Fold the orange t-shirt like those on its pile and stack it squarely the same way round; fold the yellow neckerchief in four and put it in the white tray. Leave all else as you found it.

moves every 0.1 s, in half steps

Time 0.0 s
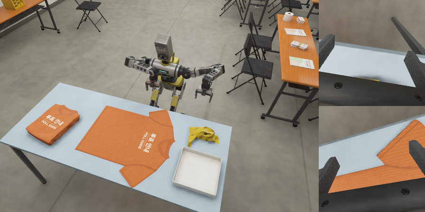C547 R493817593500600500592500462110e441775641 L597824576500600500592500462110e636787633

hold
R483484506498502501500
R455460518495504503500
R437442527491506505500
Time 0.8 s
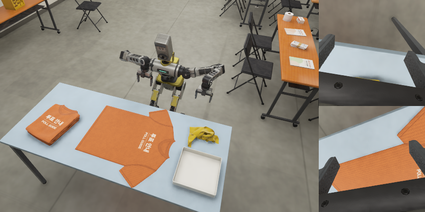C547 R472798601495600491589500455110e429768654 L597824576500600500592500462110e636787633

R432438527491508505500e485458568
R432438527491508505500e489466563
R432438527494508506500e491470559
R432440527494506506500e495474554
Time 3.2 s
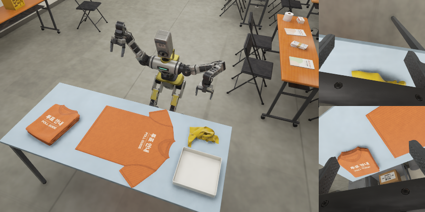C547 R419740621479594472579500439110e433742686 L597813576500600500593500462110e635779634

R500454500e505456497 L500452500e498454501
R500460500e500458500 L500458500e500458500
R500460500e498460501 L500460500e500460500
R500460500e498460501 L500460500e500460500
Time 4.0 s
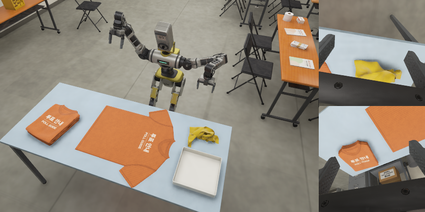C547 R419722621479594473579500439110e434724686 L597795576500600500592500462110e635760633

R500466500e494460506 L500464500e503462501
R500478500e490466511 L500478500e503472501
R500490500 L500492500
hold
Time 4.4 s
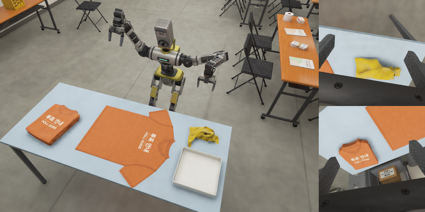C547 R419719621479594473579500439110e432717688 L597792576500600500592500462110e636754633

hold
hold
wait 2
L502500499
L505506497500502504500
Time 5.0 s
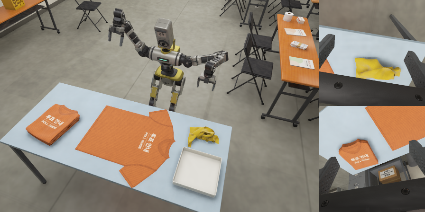C547 R419719621479594473579500439110e432718687 L597792576500600500592500462110e636755633

L508512493501504509500
L510520489502506511500
L510526485501508513500
L507534481501512518500
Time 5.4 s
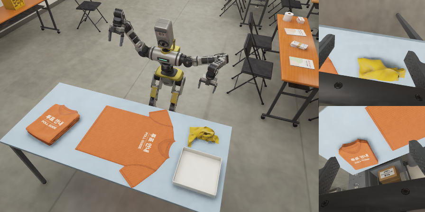C547 R419719621479594473579500439110e432718687 L598796573492600501590508458110e638761633

L504542476503516520500e508554483
L500548472501520521500e505560478
L487554468501524521500e501562474
L474558464499530522500e493564462
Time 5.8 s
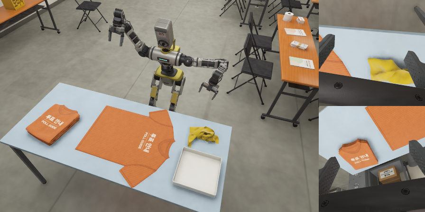C547 R420718621479594473579500439110e432718688 L598805568477597504581522446110e639773628

L461562463499534522500e483568452
Re500500500 L449560458497540518500e473562444
L434556456495544515500e464550437
L418546454491548512500e453538430
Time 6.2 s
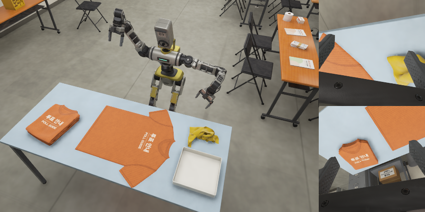C547 R420718621479594473579500439110e432718687 L588818559465593511558531425110e634786617

L413540457491550508500e445528428
L410528459489552505500e439514430
L408516460486554499500e433500433
L412506462484552496500e431486437
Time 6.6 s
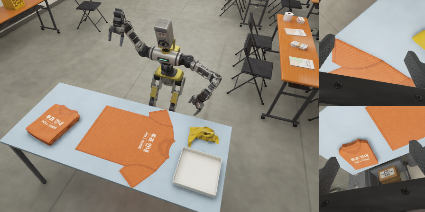C547 R420718621479594473579500439110e432717688 L568825550468593518523526406110e621790601

R498500501 L417496464481550493500e430476442
L427488465479548489500e432468450
L435480467479544485500e435460458
L446476469481540484500e439454469
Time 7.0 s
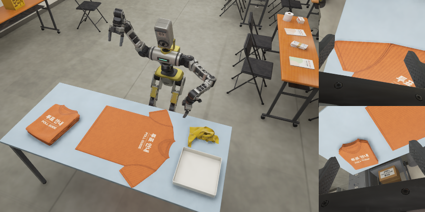C547 R419718621479594473579500439110e432718688 L552823542482597514490512401110e606784590

L456472473481536484500e445456475
L467472476483530484500e456460485
L475472478484524486500e463464490
L482476483488518488500e474472495
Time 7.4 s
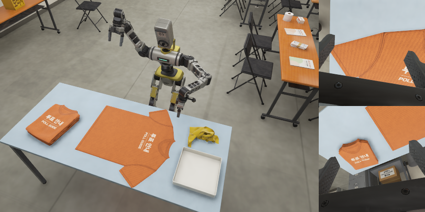C547 R419718621479594473579500439110e432718687 L545817536495600504468503405110e596775586

L487482489490512492500e482478497
L491488494494508494500
hold
hold
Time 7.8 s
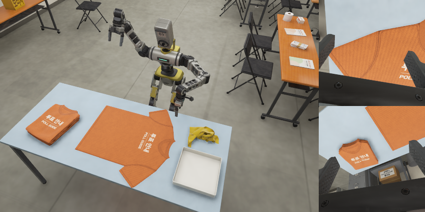C547 R419718621479594473579500439110e432718687 L543814535500600500461500408110e592771585

hold
R493538488502514496495 L500500500
R485574479502528492489e457524503
R479592473503534489500
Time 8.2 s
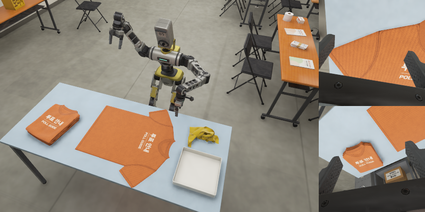C547 R418726619479595476573499431099e428720688 L543814535500600500462500408110e592772585

R480588475501536490494
R485588476504536491500
R483588475504534491495e465530489
R482590474503534489500
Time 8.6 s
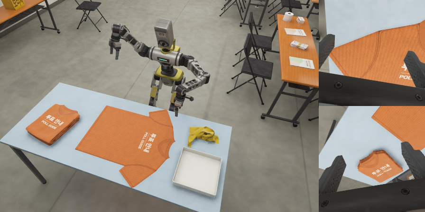C547 R414745613480597483552496415088e421726686 L543814535500600500462500408110e592771585

R483588475501534490494
R483588475501534490500
R484588474501534490495
R482590474503534489500e476534475
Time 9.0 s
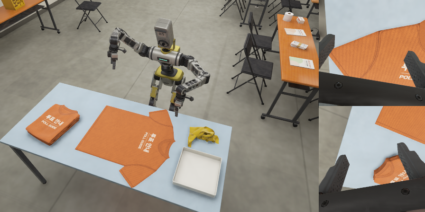C547 R410765608484598489528494404077e415732683 L543814535500600500462500408110e592771585

R484588474504534491494e476536472
R484588474502534492500e481534472
R484586474501534490495e482536474
R484586474501534490500e479544469
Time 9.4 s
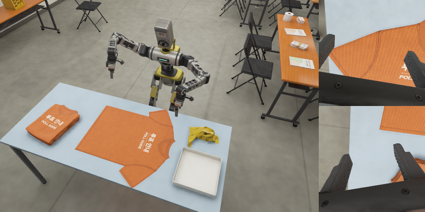C547 R407784602489599495503495400066e411740677 L543814535500600500462500408110e592772585

R483588473503534489494e480548468
R483588473504534491500e486546469
R484588474502534492495
R483586473502534492500e490548468
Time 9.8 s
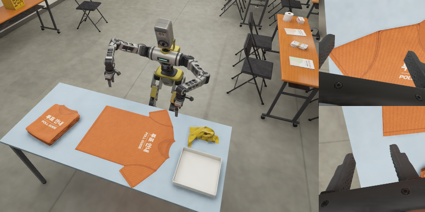C547 R404803596496600499477498403055e407749669 L543814535500600500462500408110e592771585

R484582474502532492500e491550470
R491552485501520495500e496530482
R497518495
hold
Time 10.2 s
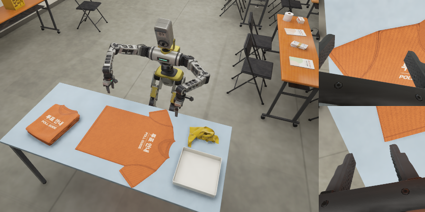C547 R402814593500600501462501408055e406756665 L543814535500600500462500408110e592771585

hold
B501500499
B509500490
B522500475
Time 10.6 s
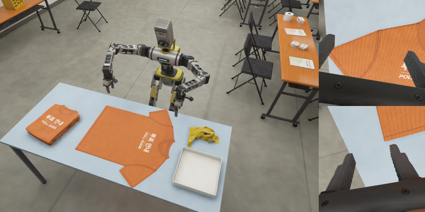C547 R400813593499600500461500408055e406756665 L541814534500600500461500408110e591771584

R497502499 L495502496 B538499457
B550497444
R496502500499502498500 L495502499 B556496437
B557497436
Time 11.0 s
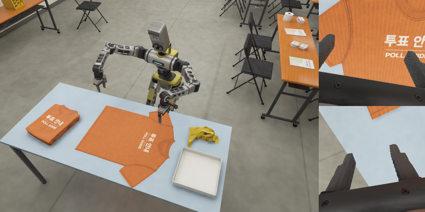C547 R378814596500600500447500415055e395756666 L508814515500600500447500415110e565771557

R501500502500500500500 B552497441
B542498452
L503498501 B528499467
R503498501 B513500485
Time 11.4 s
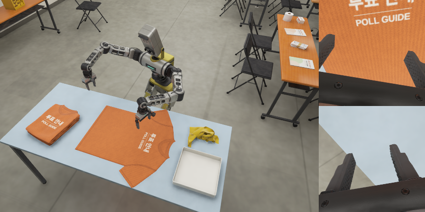C547 R358814602500600500435500424055e384756669 L474814503501600500435501424110e537771536

R503496498 L507498500 B508500505
B515500524
R501500495 L502502496 B529501541
L500504496 B542502554
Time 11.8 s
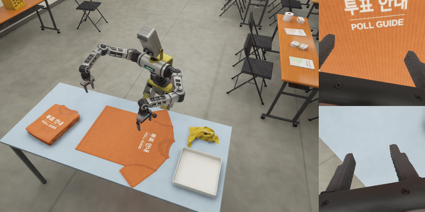C547 R357813588500600500440500420055e379756656 L479814496500600500440500420110e540771533

B550503563
R501500497500498500500 B553503568
L502500499 B552503567
R502500499500500500500 B548503561
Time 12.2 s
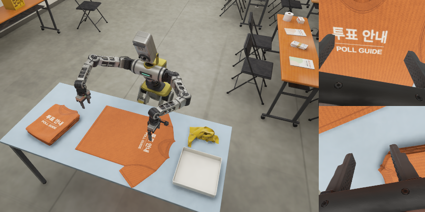C547 R361814542500600500457500410055e369756614 L498814476500600500456500410110e551772524

R501500502 B539502550
L498500501 B527501536
R499498505 L498498504 B514500519
hold
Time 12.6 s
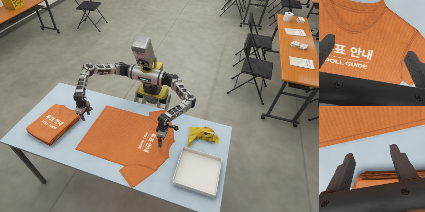C547 R367814516500600501468501405055e367756588 L511814466500600500467500406110e558772520

R498498504 L497498502
hold
hold
hold
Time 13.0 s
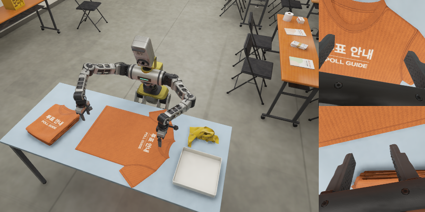C547 R366814517500600500467500405055e367756589 L510814467500600500467500406110e557772520

hold
R499506498 L499504498500500500485
R492532484 L496532482
R485560467500500500497 L492560463500500500484
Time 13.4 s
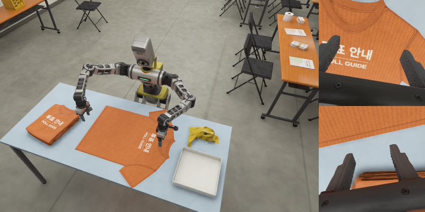C547 R366816516500600500467500405055e367757588 L510816466500600500467500406095e556773520

R480576459 L489576455
R480576459 L489576455500500500485
R478574460 L489574455
R480576459 L489574455498500501486
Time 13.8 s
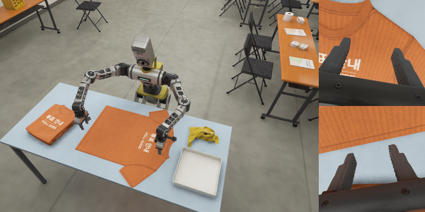C547 R362832507500600500467500405052e371768578 L508833456500600501467501406065e546780516

R481574460 L489574455
R482570462 L491570459
R487562475 L492562472
R495556491 L497554488
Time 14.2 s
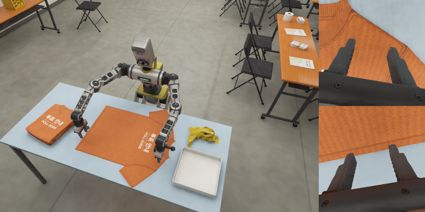C547 R358848500501600501467501405052e380781567 L506848448500600501467501406051e532787515

R497550499 L501550497
R500548500 L500548500
R501534497 L499534498
hold
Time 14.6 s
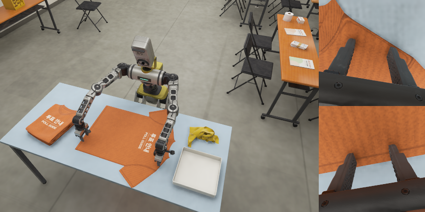C547 R358857500500600500468500405052e382787566 L506857448500600500467500406051e528792516

L500500500
R500500500500500500497
R500500500
hold
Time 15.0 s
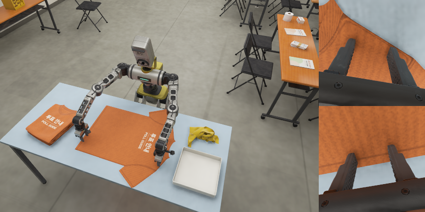C547 R358858500500600500467500405049e382787566 L506858447500600500467500406051e528793516

R500502500 L500502500
R498504501 L500504500
R500504500
R500502500 L500502500
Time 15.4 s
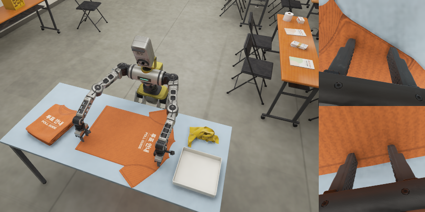C547 R358858500500600500467500405049e382788566 L506858447500600500467500406051e528793516

hold
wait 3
R500504500 L500504500
R500506500 L500506500
hold
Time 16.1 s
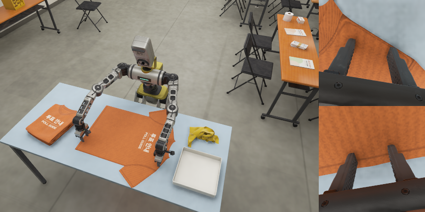C547 R358858500500600500467500405049e383788566 L506858447500600500467500406051e528793516

hold
R500504500500500500495 L500504500500500500492
hold
hold
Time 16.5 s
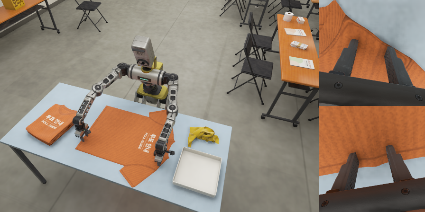C547 R358858500500600500467500405044e382788566 L506858448500600500467500406043e528793516

hold
R500504500500500500495 L500504500500500500496
hold
hold
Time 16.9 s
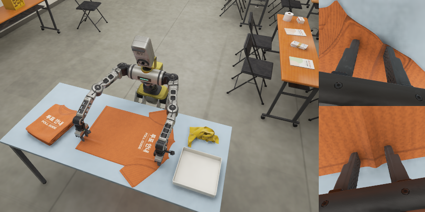C547 R358858500500600500467500405039e382788566 L506858448500600500467500406039e528793516

hold
R500504500500500500494 L500504500500500500494
hold
hold
hold
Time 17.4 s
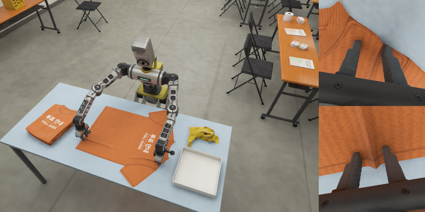C547 R358858500500600499467499405033e382788566 L506858448499600500467500406033e528793516

R500504500502500499496 L502504499500498500496
hold
R500504500500500500500
hold
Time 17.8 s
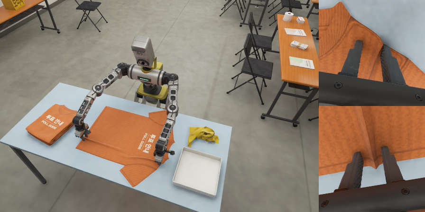C547 R358858500500600500467500405029e383788566 L506858448499600500468500405029e528793516

R500504500500500500494 L499504498499500498494
hold
hold
hold
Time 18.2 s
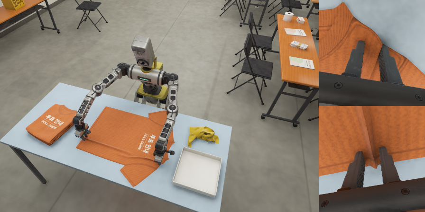C547 R358858500500600500467500405024e382788566 L506858448500600500468500405024e528793516

R500504500500500500495 L502504499500500500495
hold
hold
hold
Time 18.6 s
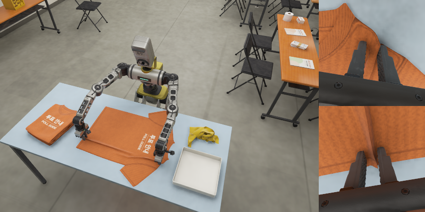C547 R358858500500600499467499405019e382788566 L506858448500600500467500405019e528793516

R500504500500500500494 L500504500500500500495
hold
hold
hold
R498504501502500499493 L502504499500500500493
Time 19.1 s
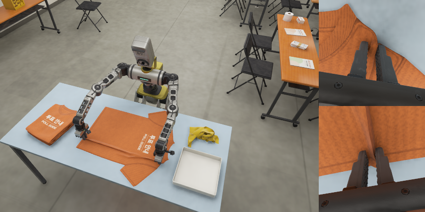C547 R358858499500600499467499405013e382788566 L506858448500600500467500405014e528793516

R500504500502500499493 L502504499500500500493
hold
hold
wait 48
R500488500 L503488501
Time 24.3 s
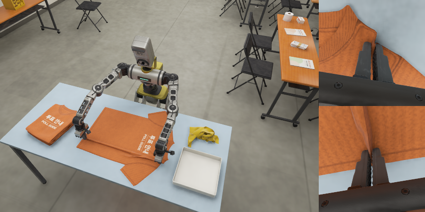C547 R358858499500600500467500405005e383788565 L506858448499600500467499406005e528793516

R498472501 L503472501
R498462501 L503462501500500500495
R498462501 L501460502e511472495
R500460500 L501460502e511472495
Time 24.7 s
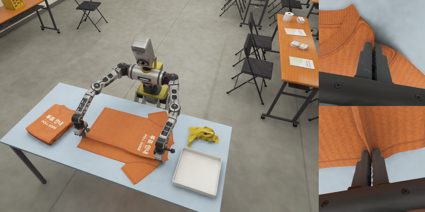C547 R358851500500600500467500405005e381783567 L506852448500600500467500406003e532789515

R500460500498500501500 L501458502
R497454499497500502500 L501454502496500500500
R497446499492500502500 L501446497492500502500
R502444499490500503500 L501444497490500503500
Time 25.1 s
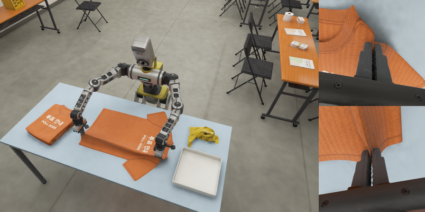C547 R358841499499600497468497405005e377776570 L506842448499600497467497406003e537784515

R499444498489500505500 L499444498489500505500
R499444498489500505500e484454524 L499444498489500505500
R499444498490500503500 L501444497490500503500
R499444498490500503500 L499444498490500503500
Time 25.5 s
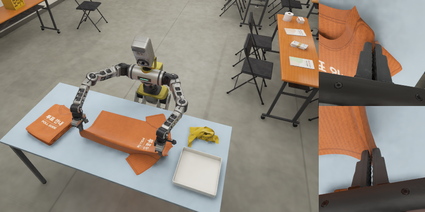C547 R358829499496599489468488406004e373767575 L506829447496599489467488406003e544779516

R499444498489500502500 L499444498489500505500e525472506
R499444498488500503500 L500444500489500505500e522468505
R499442498489500505500 L499442498489500505500
R496434493485500507500 L498436492485500507500
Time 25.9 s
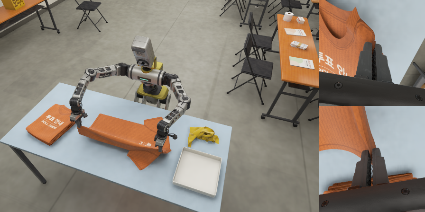C547 R357817499494598481468480407004e371761581 L506817447493598481468480408003e549773518

R495426489481500507500 L496426486481500507500
R494422487479500508500 L496420486478500506500
R496420486479500508500 L494418487476500507500
R494420487476500507500 L496420486477500509500
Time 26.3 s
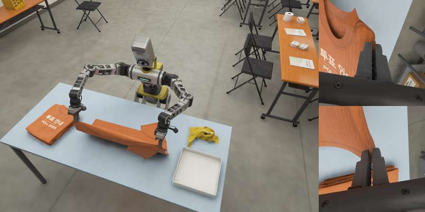C547 R356801496488594467470465411004e370754586 L505801444489593466469464412003e552768519

R496420486476500507500 L496420486477500509500
R494420487477500509500 L494420487477500509500
R494420487479500508500 L494420487476500507500e508468509
R494420487479500508500 L496420486476500507500
